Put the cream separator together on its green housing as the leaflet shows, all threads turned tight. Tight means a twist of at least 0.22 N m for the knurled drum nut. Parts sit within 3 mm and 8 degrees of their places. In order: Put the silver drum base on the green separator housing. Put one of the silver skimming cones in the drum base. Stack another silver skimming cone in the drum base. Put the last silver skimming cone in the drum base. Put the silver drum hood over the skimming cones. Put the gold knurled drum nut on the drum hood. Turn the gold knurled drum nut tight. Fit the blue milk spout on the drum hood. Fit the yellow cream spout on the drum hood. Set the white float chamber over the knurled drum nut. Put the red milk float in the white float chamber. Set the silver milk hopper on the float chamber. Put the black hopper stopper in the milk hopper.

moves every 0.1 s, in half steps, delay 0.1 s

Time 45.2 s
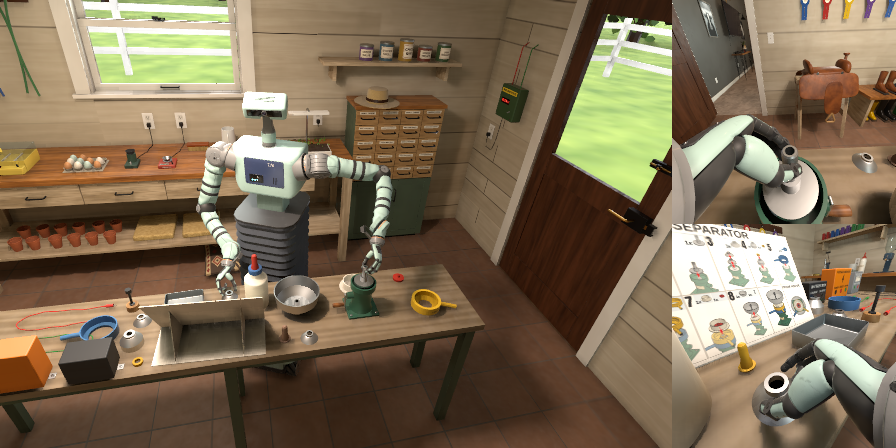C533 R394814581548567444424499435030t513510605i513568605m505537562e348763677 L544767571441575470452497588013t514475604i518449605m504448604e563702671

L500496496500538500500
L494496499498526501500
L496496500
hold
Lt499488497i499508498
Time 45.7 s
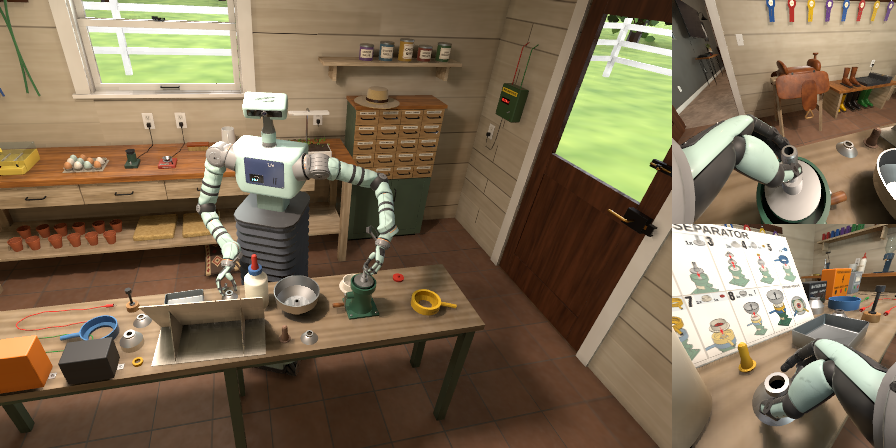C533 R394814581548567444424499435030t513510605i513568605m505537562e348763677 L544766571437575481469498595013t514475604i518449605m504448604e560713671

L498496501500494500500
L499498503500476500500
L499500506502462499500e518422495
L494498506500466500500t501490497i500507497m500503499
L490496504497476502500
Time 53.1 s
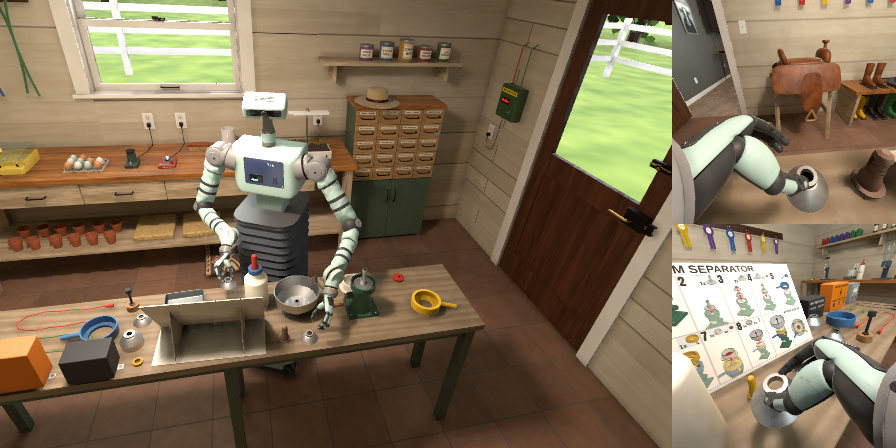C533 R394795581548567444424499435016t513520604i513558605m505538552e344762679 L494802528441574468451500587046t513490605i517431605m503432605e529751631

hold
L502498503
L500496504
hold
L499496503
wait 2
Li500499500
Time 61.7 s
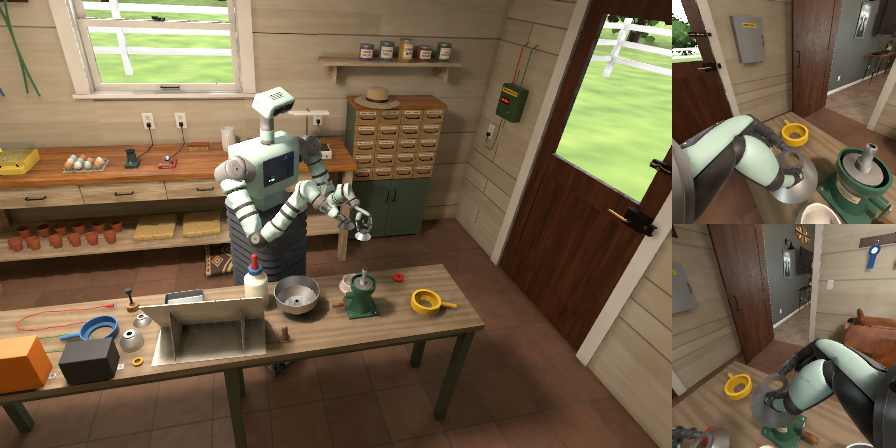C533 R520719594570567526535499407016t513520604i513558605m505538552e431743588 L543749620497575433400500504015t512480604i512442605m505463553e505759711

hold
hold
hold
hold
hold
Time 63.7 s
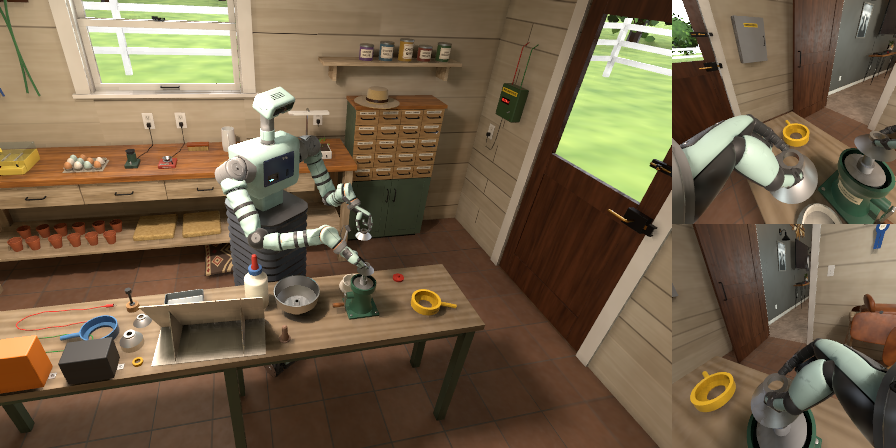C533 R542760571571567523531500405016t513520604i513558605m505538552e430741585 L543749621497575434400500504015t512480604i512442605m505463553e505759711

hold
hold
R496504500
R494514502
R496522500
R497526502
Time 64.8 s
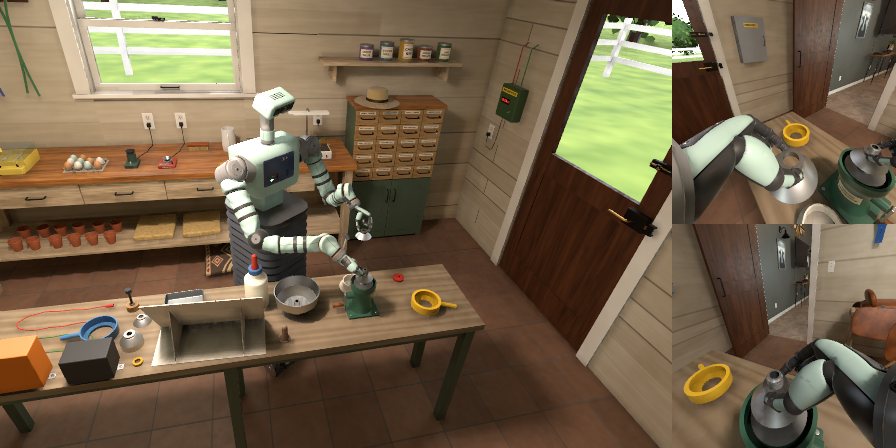C533 R542771571571567523531500405016t513520604i513558605m505538552e429744588 L543749621497575434400500504015t512480604i512442605m505463553e505759711

R498518501
R498516501
R498514501
R498506501
R498502501
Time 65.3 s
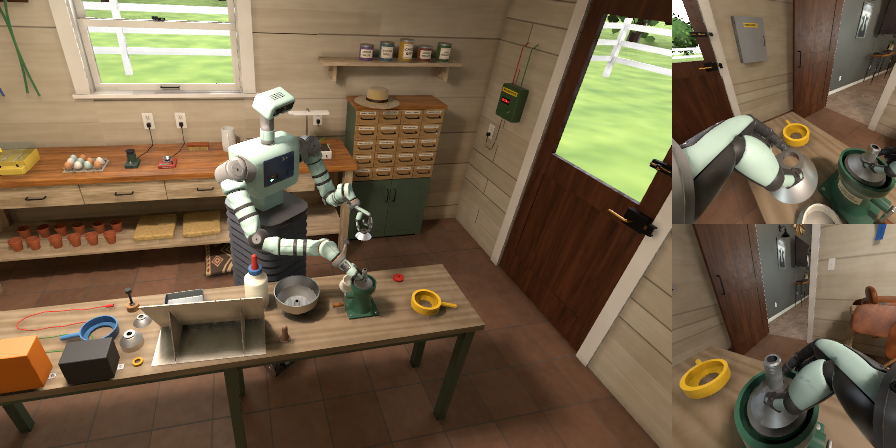C533 R542777571571567523531500405016t513520604i513558605m505538552e429745589 L543749621497575434400500504015t512480604i512442605m505463553e505759711

hold
hold
R498496501t501510498i501491498
Rt500503499i500497499e501496494
Rt500499500i500501500
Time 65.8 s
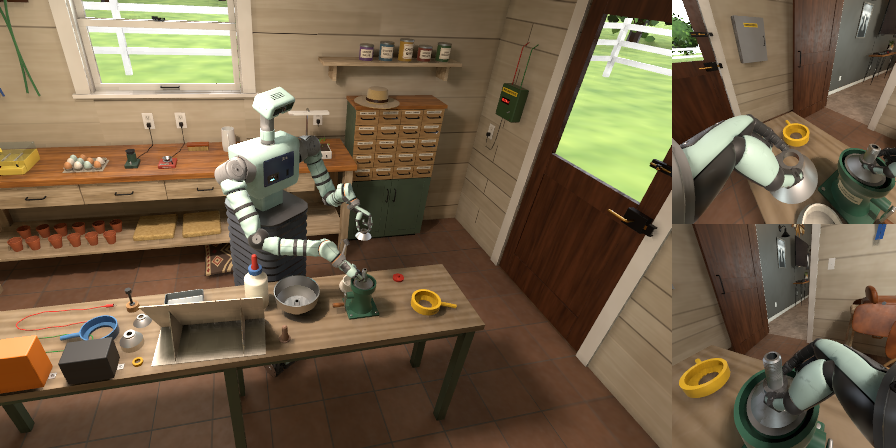C533 R542777571571567523531500405016t513520604i513558605m505538552e429745589 L543749621497575434400500504015t512480604i512442605m505463553e505759711

Rt500499500i500501500
Rt500498500i500502500
R498490501t500498500i500502500
R498458501t500494500i500505500m500500502
R497422502500502500500t500493500i500507500m500499505 L498496497
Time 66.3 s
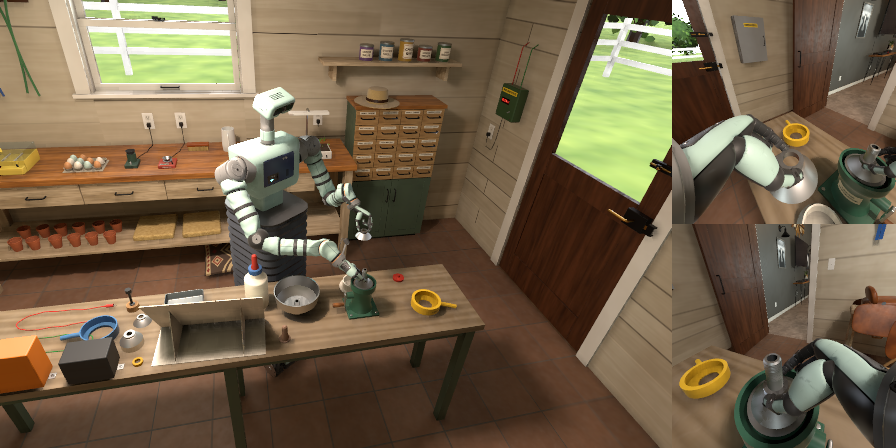C533 R542773571571567523531499405022t513516604i513562605m505538553e429745588 L543749621497575433400500504015t512480604i512442605m505463553e505759711

R493396500500506500500e504484483 L497496469
R487384494500512500500m500500505e507482484 L497496436e527478457
R466388484500518500500m500500505e500492488 L497498412500502500500e540466444
R444400471500524500500i500501500e489502493 L498500400e544456435
R420422458500526500500m500500503e472510494 L497498393497502499500e542448428
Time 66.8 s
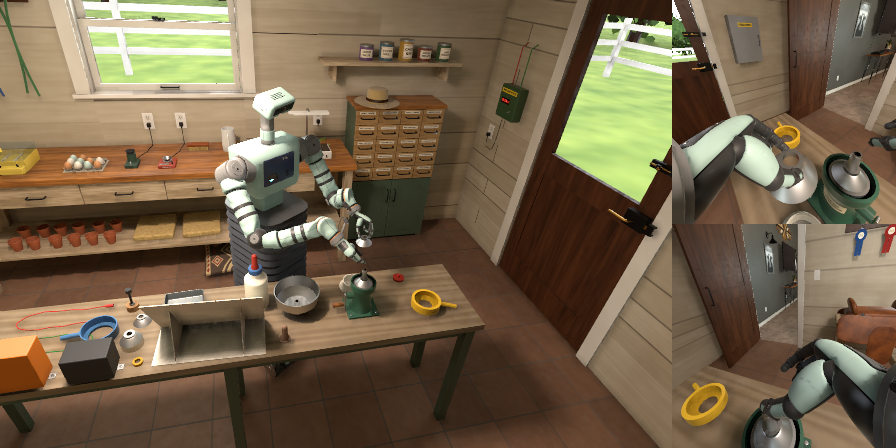C533 R536747568573567515520499402030t513510604i513568605m505537560e429742585 L543750605497575434400500505015t512480604i512442605m505463553e509755702

R403444450500526500500e457518492 L497500393497502499500e541440429
R395464446500524500500e445520492 L495504402e537434432
R393480442500524500500e438520492 L497508412498502501500e534430438
R391490443500522500500e432518493 L499516427e524440447
R390498442500520500500e427518494 L502526447e504462457
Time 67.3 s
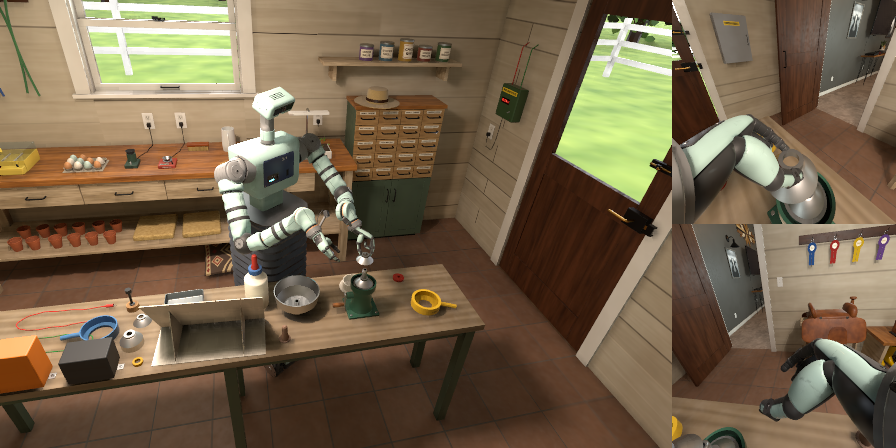C533 R509736552575567498498500400030t513510604i513568605m505537562e416747583 L543752577496574433400500506015t512480604i512442605m505463553e520738683

R392498441500520500500e426512495 L499532472e494486475
R391498443500522500500e427508496 L497534492499502498500
R391498443500522500500e426504499 L499520503
R391498443499520503500e426500499
R391498443499520503500e427496501
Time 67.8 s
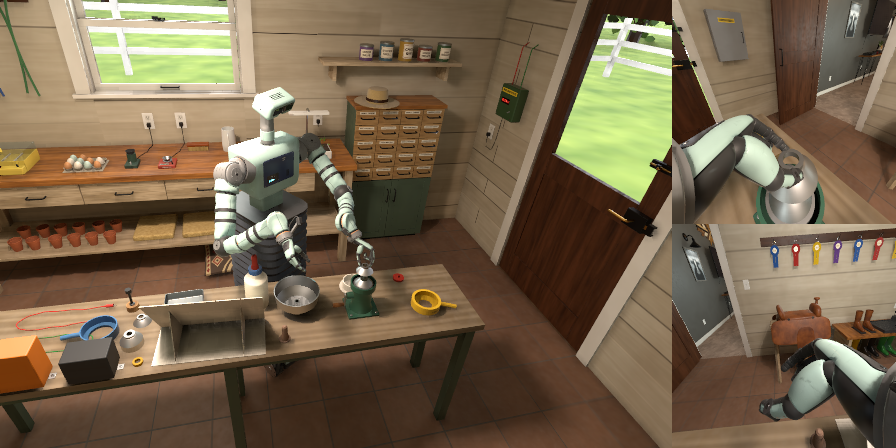C533 R479736536573566484479500402030t513510604i513568605m505537562e395750582 L543760572496574433400500507015t512480604i512442605m505463553e519734677

R391498443500520500500e428494505
R390498446500522500500e428492510
R387498453500522500500e430492513
R384498462498522501500e430492520
R381498473498522501500e431494529
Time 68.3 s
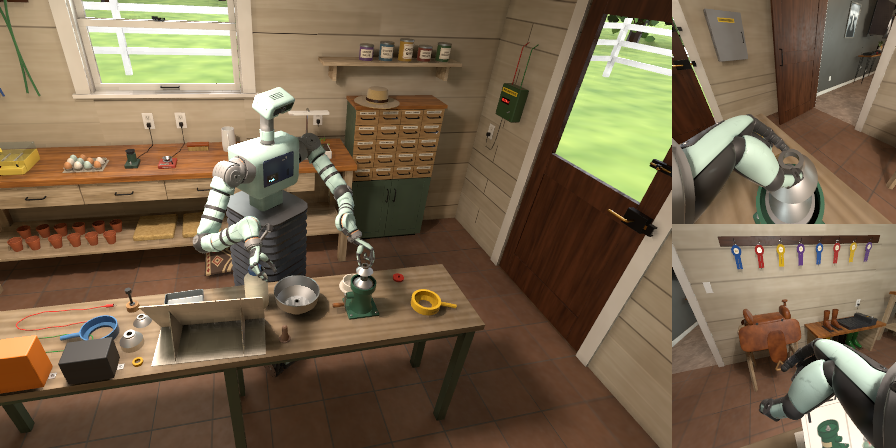C533 R448737520569566471461500408030t513510604i513568605m505537562e374748584 L543760572495574433400500507015t512480604i512442605m505463553e519734677

R381496483500522500500e432494535
R379498491501522502500e434494542
R376498502499522503500e436494552
R378498513500522500500e438496560
R380498523500522500500e441496568
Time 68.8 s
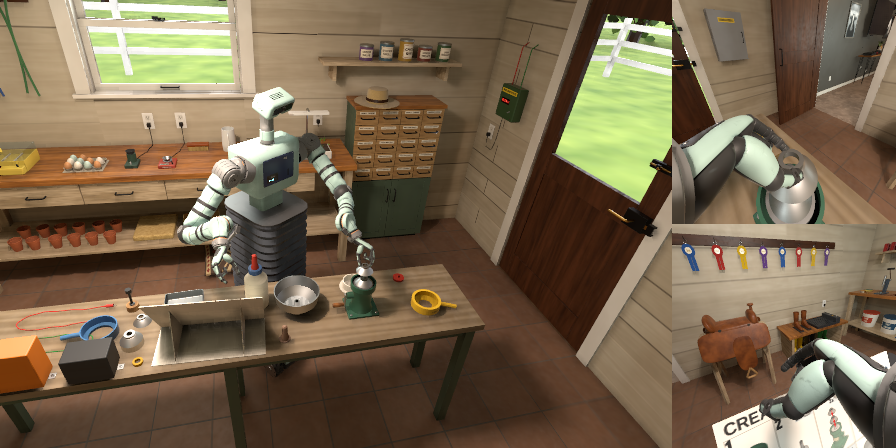C533 R414736517561567458443500418030t513510604i513568605m505537562e354747596 L543760572495574433400500507015t512480604i512442605m505463553e519734677

R380498531500522500500e445494575
R380498535500522500500e450490581
R381498540500522500500e454488585
R382498541498522501500e461486588
R384500540499520503500
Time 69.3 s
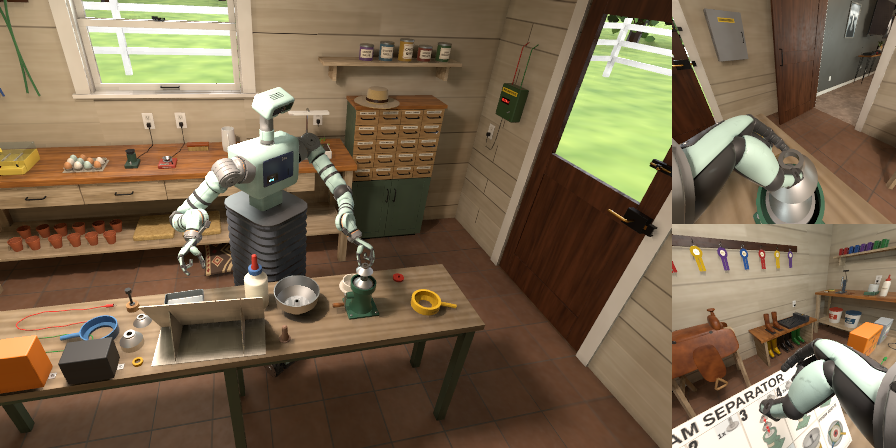C533 R377736526551566445427500432030t513510604i513568605m505537562e337743622 L543760572495574433400500507015t512480604i512442605m505463553e519734677

R384500540501520502500
R382498541500522500500
R382498541500522500500
R384502540500520500500
R385512539500522500500
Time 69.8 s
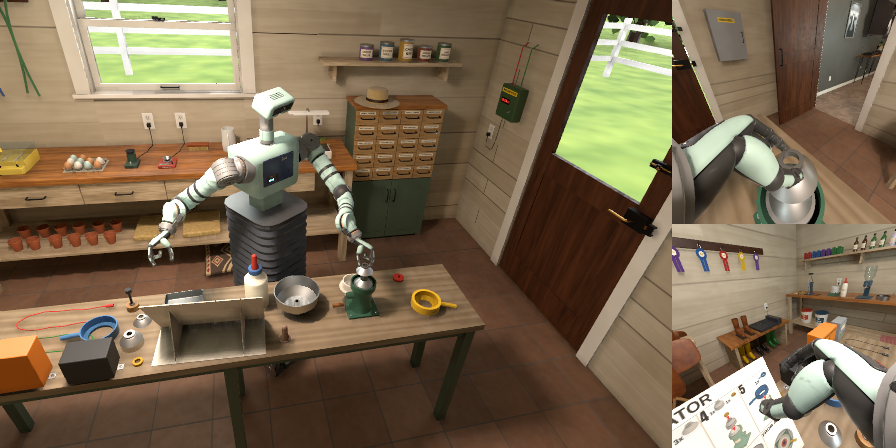C533 R347737536541567438416500446030t513510604i513568605m505537562e333738640 L543760572495574433400500507015t512480604i512442605m505463553e519734677

R390524539500524500500
R398544536500526500500
R409566531498528501500
R428588524499528503500
R451604519501526502500e556552507
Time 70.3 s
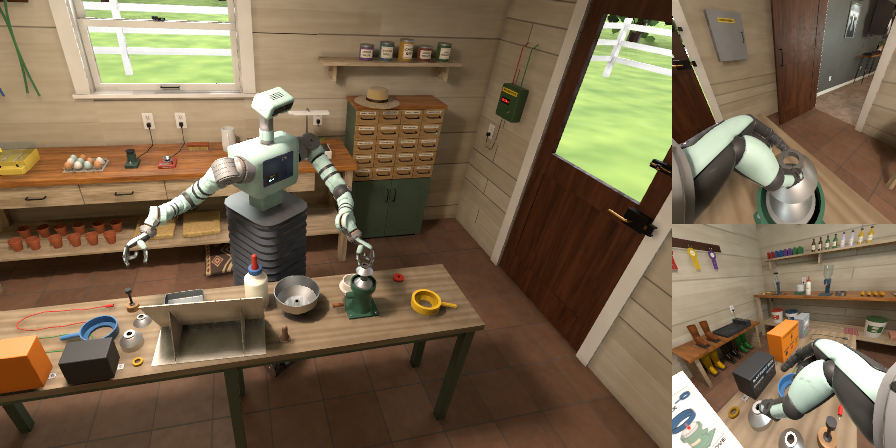C533 R318749545525566430406500467030t513510604i513568605m505537562e337739655 L543760572496574433400500507015t512480604i512442605m505463553e519734677

R472614513500526500500e565556494
R487618506500524500500
R497616502500522500500
R504612502501520502500
R507600500501516502500
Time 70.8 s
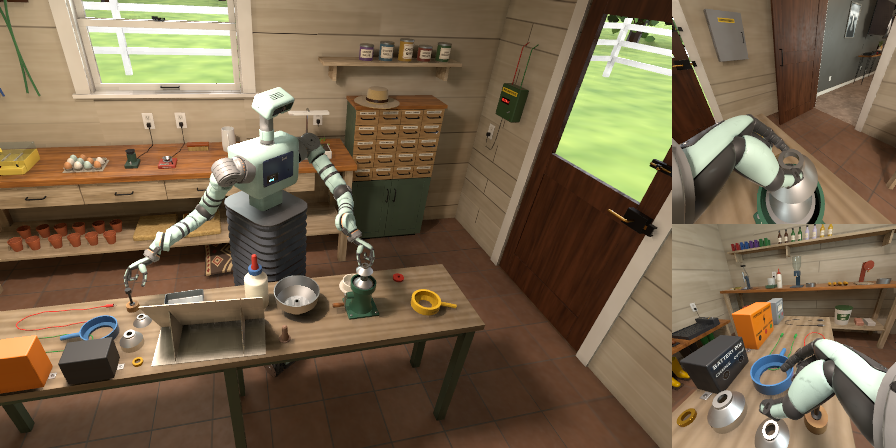C533 R311781548509567426401500488030t513510604i513568605m505537562e355754653 L543760572496574433400500507015t512480604i512442605m505463553e519734677

R506584498500514500500
R504566500500512500500
R507550500500510500500
R506526501
R503506501
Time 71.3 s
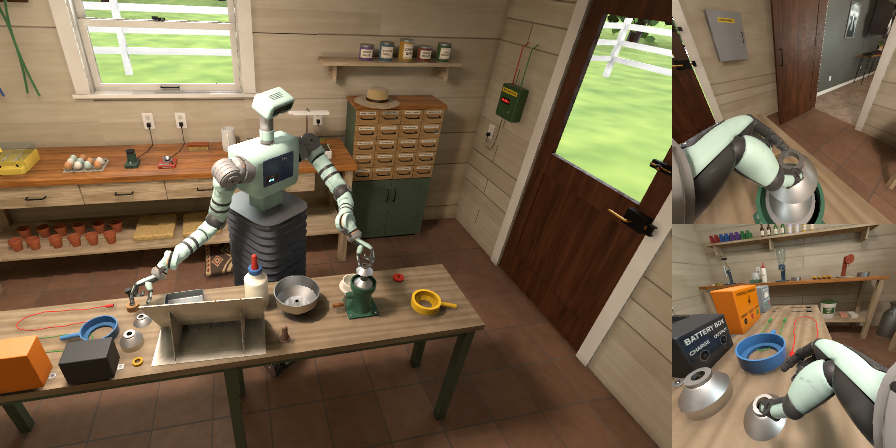C533 R312801547501567426400500499030t513510604i513568605m505537562e368762646 L543760572496574433400500507015t512480604i512442605m505463553e519734677

hold
hold
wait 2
R501494502 L502496503
R502494503
hold
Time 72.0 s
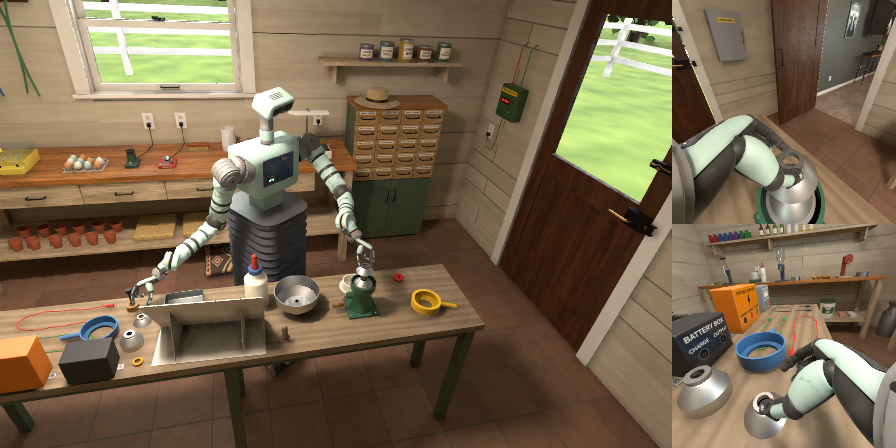C533 R312802547501567426400500499030t513510604i513568605m505537562e369762645 L543760572496574433400500507015t512480604i512442605m505463553e519734677

L500496504
hold
hold
R499510491 L499506503
R500526481 L502518503
R499532479e497502473 L502524503499500503500
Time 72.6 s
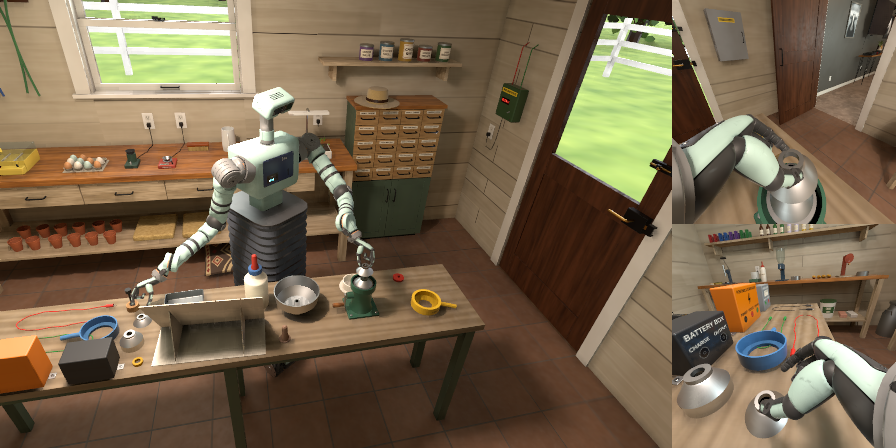C533 R312804546501567426400500499030t513510604i513568605m505537562e370763644 L543762572496574433400500507015t512480604i512442605m505463553e519734677

R501530483500498500500 L499528503
R501526487 L499528503
R499524491 L500526504
R500520493 L500522504t502487497
R500516496 L499520503
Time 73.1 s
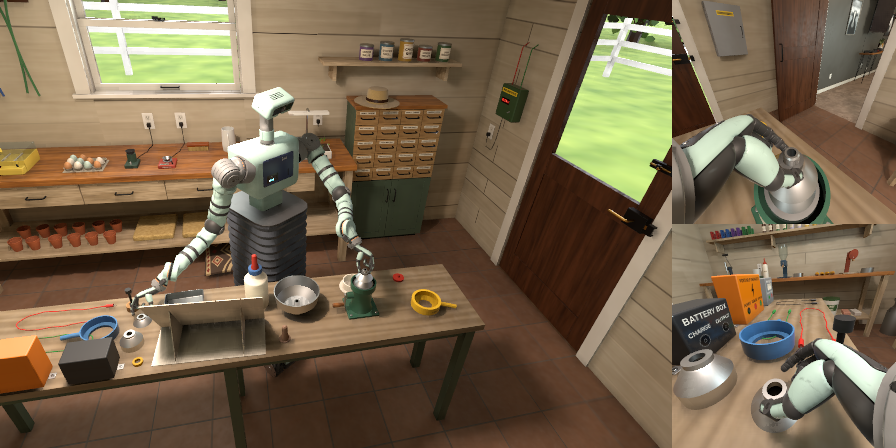C533 R312813541502567426400500498030t513510604i513568605m505537562e369763637 L543770572495574433400499507015t512480604i512442605m505463553e518736678

L499518503
R501498502 L499514503
L499510503
hold
hold
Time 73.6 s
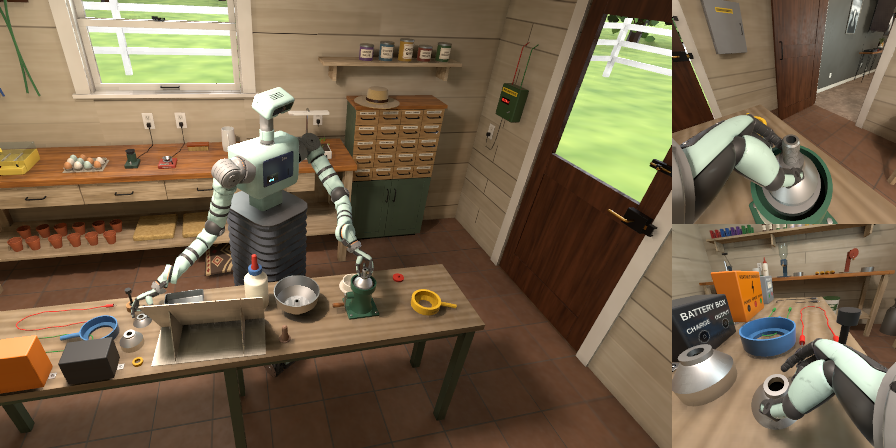C533 R312814541501567426400500498030t513510604i513568605m505537562e370764635 L543775572495574433400499507015t513480604i512442605m505463553e516737677

Rt500503500i500497500 Lt501490498i502509498
Rt500509500i500491500 Lt500497499i500503499
Rt500512500i500488500 Lt500501500i500499500
Rt500503500i500496500 Lt500501500
Rt500505499i500496499m500500499 Lt500502500i500498500
Rt500509498i501492498m500500497 Lt500502500i500498500
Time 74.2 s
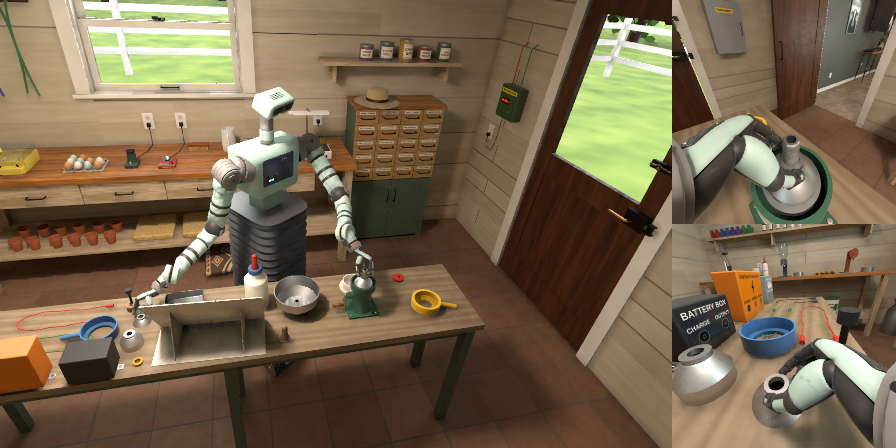C533 R312814541502567426400500498018t513518604i513560605m505537562e370764635 L543775572495574433400499507019t513482604i513440605m505463553e516737677

Rt501513497i502488497 Lt500506500i500494500m500500501
Rm500500497 Lt500507500i500493500m500501505
Rt501512497i501488497m500500497 Lm500501506
Lm500501506
Rm500500497 Lm500500504
Rt501511498 Lm500500503
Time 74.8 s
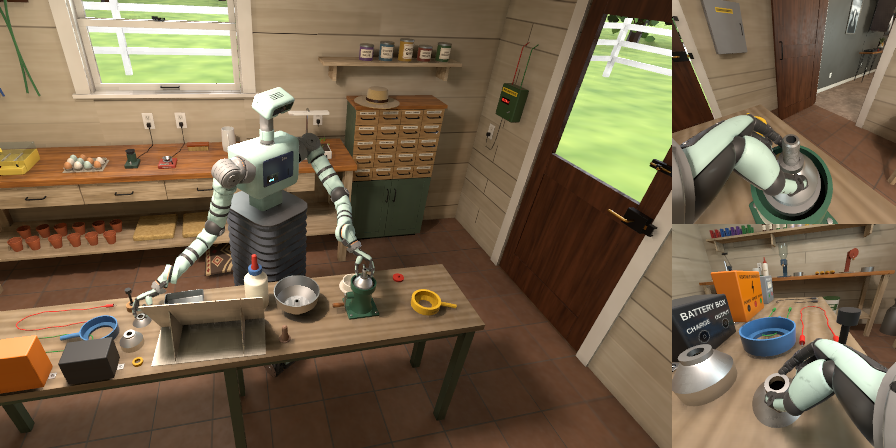C533 R312814541502567426400500498015t513520604i513559605m505537557e370764635 L543775572495574433400499507029t512489604i512432605m505464559e516737677

Li500499500
Rm500500498e525508487
Re545512474
Re547512470
Re545510467
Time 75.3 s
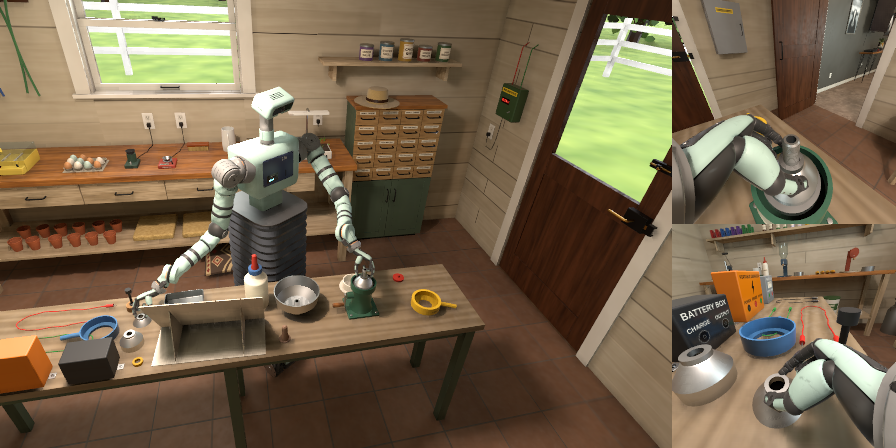C533 R312814541502567426400500498015t513520604i513558605m505537554e375765632 L543775572495574433400499507029t513490604i512432605m505464562e516737677

Re544506465
R498496501e542504462
R501474502498498501500e531502478 L499474503
R503438501498494501500 L500438504
R508406497501480502500 L506424525497496499500e523496521
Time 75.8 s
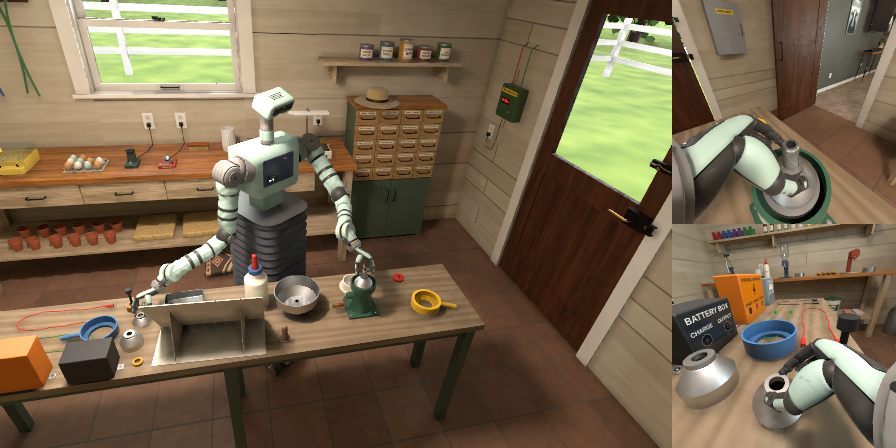C533 R313808540503566425400500496015t513520604i513558605m505537554e386767625 L543769572495574433400499507029t513490604i512431605m505464562e517736678

R521390492500462500500e440494562 L511438555494492499500e525514548
R536396487499448498500 L516472585494490499500e520532573
R546414483499440498500 L522510607493490500500e512544594
R550430478500438500500 L526536613493490500500e506544607
R554446478500438500500 L527548611494490499500e502536608
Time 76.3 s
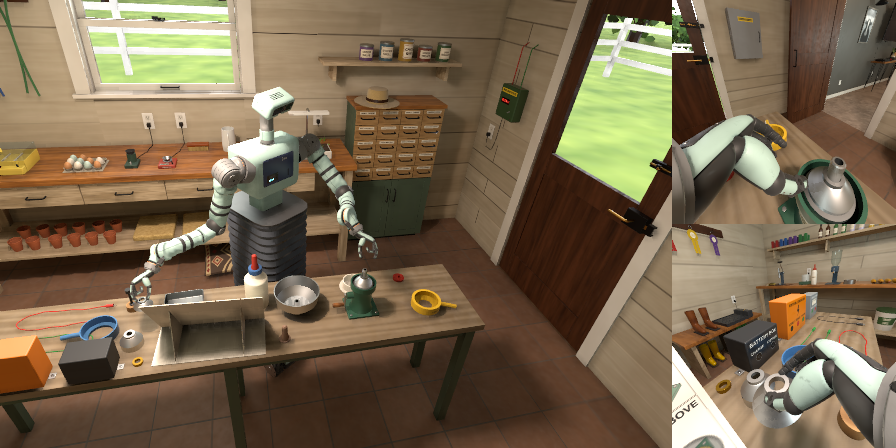C533 R322785536532567433410500457015t513520604i513558605m505537554e370764637 L548763592501570429400500499030t513490604i512431605m505464562e522742694

R556454477499436498500 L526552609494490499500e494528608
R555460475501436497500 L525552612493490500500e490522608
R558462475501438497500e431460470 L523550608493490500500e487514603
R562464475499438498500e449466456 L523550601494492499500e485508592
R569464475500438500500e457468447 L523544592496492500500e485500581
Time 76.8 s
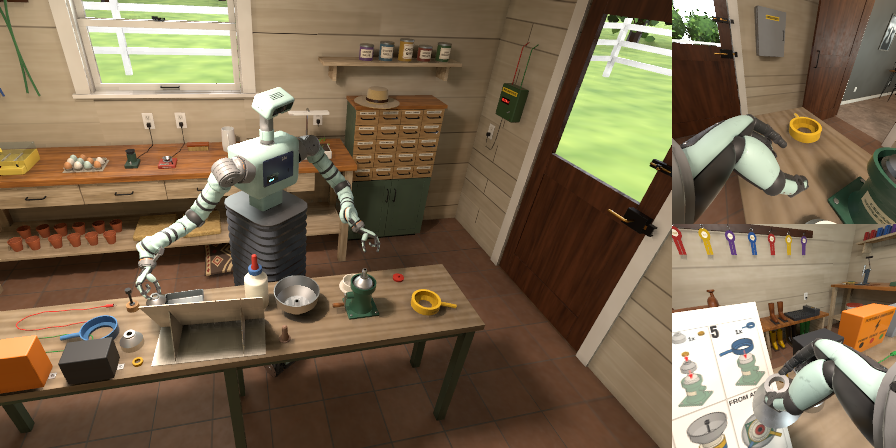C533 R339774530564567462449500414015t513520604i513558605m505537554e348753637 L555777622508566425401501490030t513490604i512431605m505464562e521750723

R579462476502438499500 L520536580496492500500e484498569
R592456480502442499500 L515530566497494499500e485498555
R603452487500446500500 L511524552497496499500e486498542
R611452496500452500500 L510516534
R614452504502462499500
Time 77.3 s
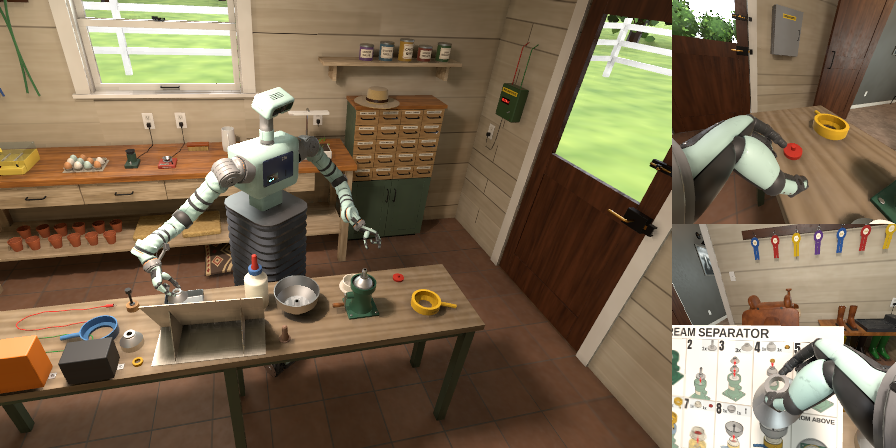C533 R367761526574567503505499400015t513520604i513558605m505537554e339745619 L560787641512563423401500485030t513490604i512431605m505464562e516749742

R613452511502474499500 L502500503500498500500
R613452519502484499500 L501498502
R613452526e509502487
R611454530e513508487
R612454531500502500500e513508483
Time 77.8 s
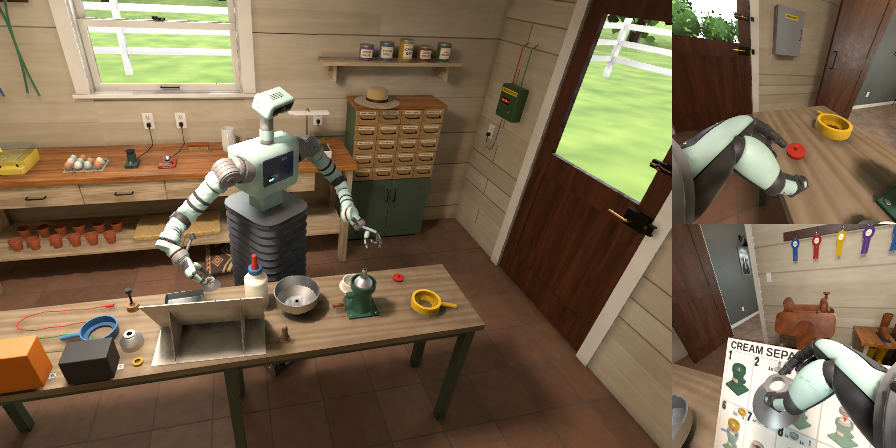C533 R396750530573567514519500402015t513520604i513558605m505537554e340743615 L560787641513563424401500484030t513490604i512431605m505464562e516749742

R611456534e516506473
R611454534502504499500e523506465
R610454532e530506453
R610454532499502498500e539504442
R610454532499504498500e548502434
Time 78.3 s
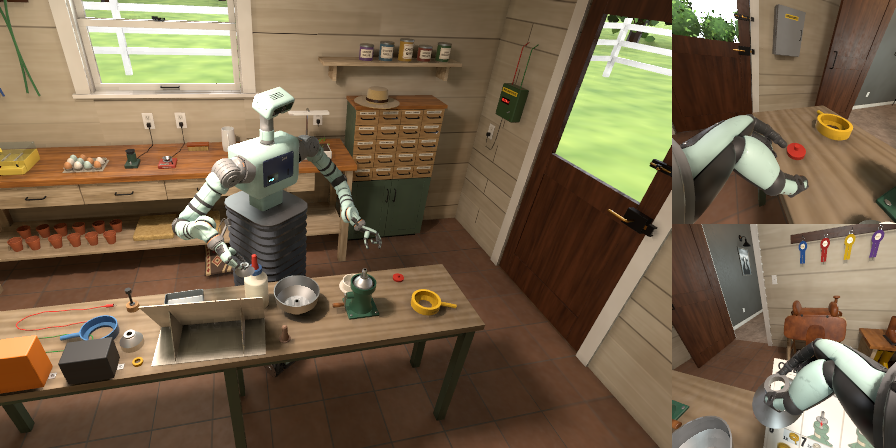C533 R427738539573567512516500401015t513520604i513558605m505537554e346745606 L560787641513563424401500484030t513490604i512431605m505464562e516749742

R608454533e560500427
R610452535500504500500e571494422
R610452535e585488421
R608452533499504498500e597486425
R608454533e609482429
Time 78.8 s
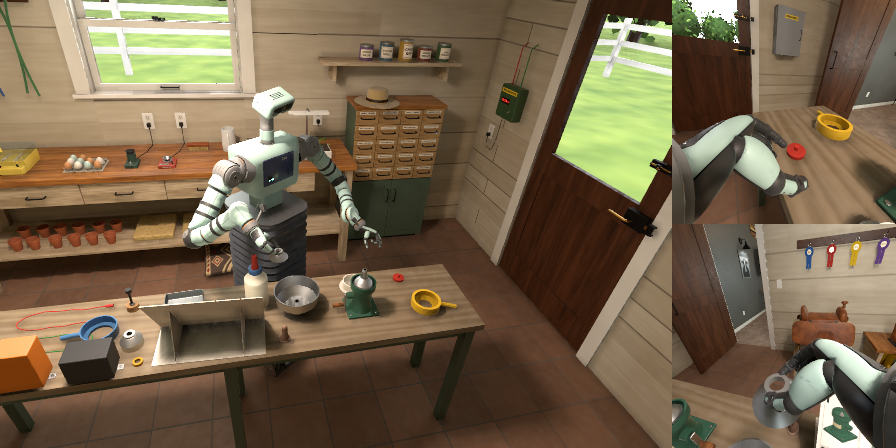C533 R458726547574567509512500401015t513520604i513558605m505537554e364744585 L560787641513563424401500484030t513490604i512431605m505464562e516749742

R608452533502502499500e625484443
R608454533502504499500e639488465
R610458535500504500500e636484480
R611468537500504500500
R613478537500504500500
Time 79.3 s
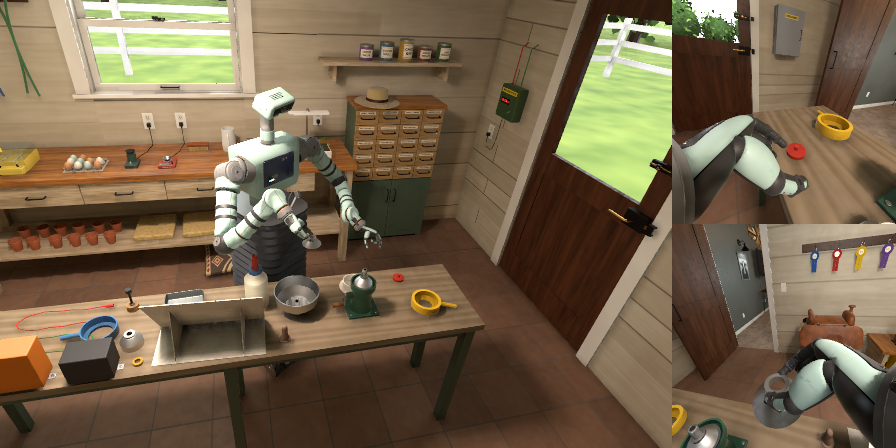C533 R489715556574567506508500400015t513520604i513558605m505537554e399740571 L560787641513563424401500484030t513490604i512431605m505464562e516749742

R615494536499506498500
R612512536501508497500
R604534534502508499500e572490528
R595558530500510500500e555494527
R585576527499510498500e542502530
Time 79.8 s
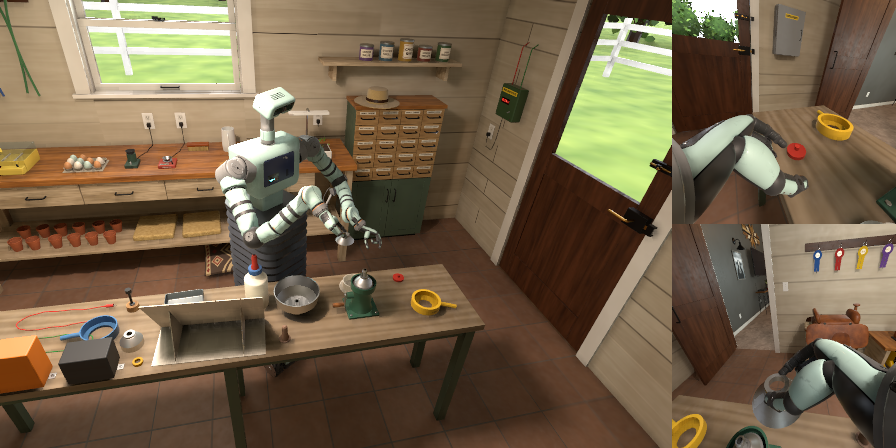C533 R521719565574567501501500400015t513520604i513558605m505537554e427735576 L560787641513563424401500484030t513490604i512431605m505464562e516749742

R574590524501508497500e534506531
R562598520502506499500e525508529
R550600516502506499500e520508528
R535594511e511508521
R521586508502498499500
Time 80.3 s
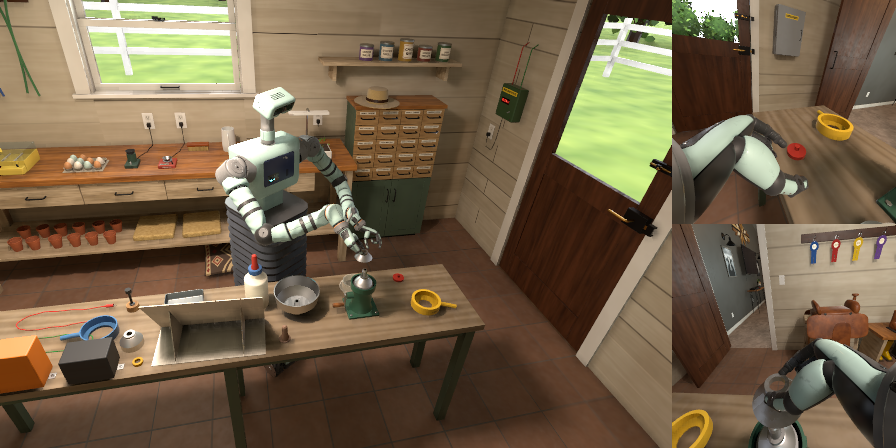C533 R540744571574567495494500400015t513520604i513558605m505537554e437735584 L560787641513563424401500484030t513490604i512431605m505464562e516749742

R509574504500496500500
R500562500
R494542499
hold
hold
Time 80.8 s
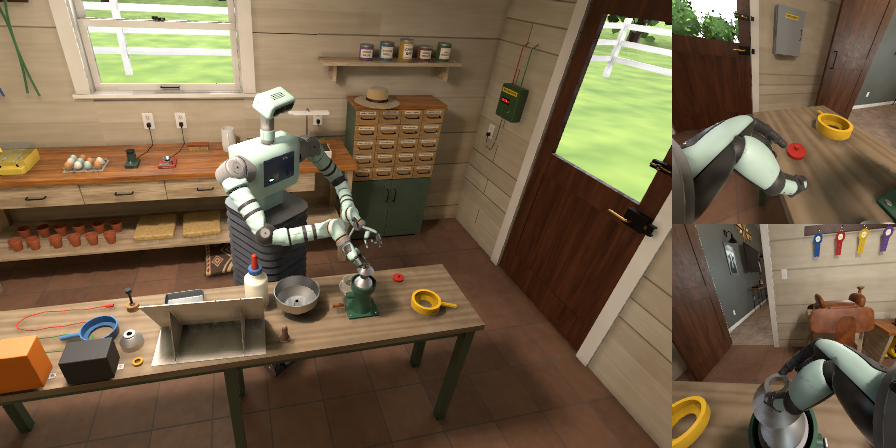C533 R542760571574567496495499400015t513520604i513558605m505537554e437738588 L560787641513563424401500484030t513490604i512431605m505464562e516749742

hold
R497498499
L497496499
L496496498
hold
hold
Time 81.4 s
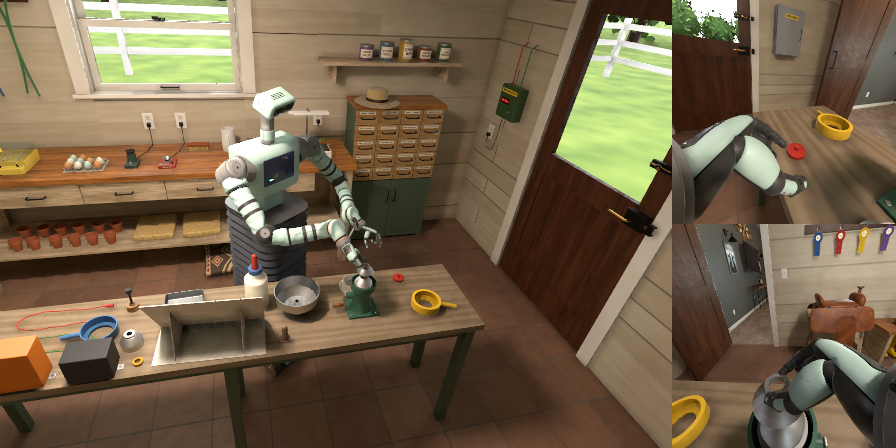C533 R542760571574567496495499400015t513520604i513558605m505537554e437738588 L560787641513563424401500484030t513490604i512431605m505464562e516749742

R496498500
R496506500502500499500
R496514500
R496518500502500499500
R498522501e499500498
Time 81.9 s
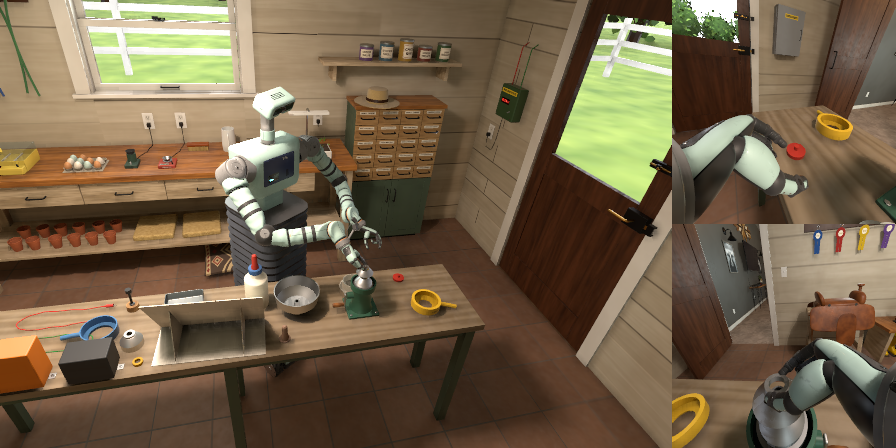C533 R542763571575567497495501400015t513520604i513558605m505537554e437739588 L560787641513563424401500484030t513490604i512431605m505464562e516749742

R498522501
R497520499
R496518500 L497496499
R496516500
R497514499
